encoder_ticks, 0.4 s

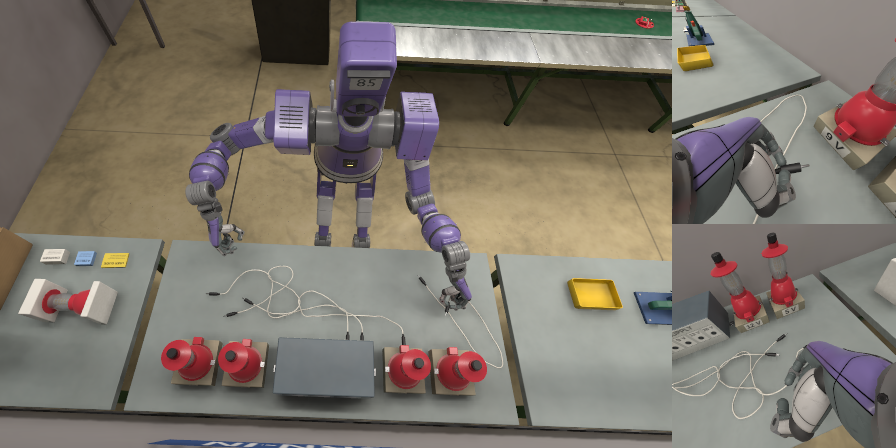R joints -11 52 40 119 77 -80 56, 342 -369 172, -2 70 -72, 74 -47 -48, 11, tips 17 28 106, 17 66 108, 6 43 74, -10 40 66. L joints 28 14 17 105 6 -84 75, 503 358 71, 43 -40 -81, -26 -91 32, 1, tips 18 -34 106, 19 -56 108, 6 -44 65, -10 -42 57. Torso joints 477. Base. Camera 833 -55 1254, -48 1 -88, -3 100 3
1927,2644,2498,3404,2928,1138,2684,11,17,28,106,17,66,108,6,43,74,-10,40,66,2367,2204,2237,3244,2114,1096,2898,1,18,-34,106,19,-56,108,6,-44,65,-10,-42,57,477,0,0,2048

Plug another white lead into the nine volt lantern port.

1927,2644,2497,3403,2928,1138,2683,12,17,28,106,17,65,108,6,43,74,-10,40,65,2459,2184,2176,3123,1992,1079,3105,0,18,-38,104,20,-51,105,6,-44,64,-10,-43,57,478,0,0,2048
